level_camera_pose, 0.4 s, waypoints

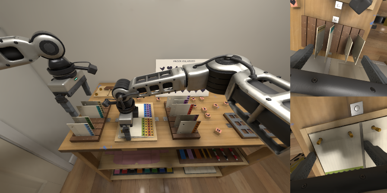R -72 402 260, 1 100 0, -3 0 100, 110. L -256 271 283, 0 100 0, 2 0 -100, 110. Base. Head -2 40. Camera 430, 0 65 76, 100 0 0
R482601315501600500497500600110 L436568321500600500502500400110 B500500500 E500500

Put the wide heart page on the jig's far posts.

R486589315501600500497500600110
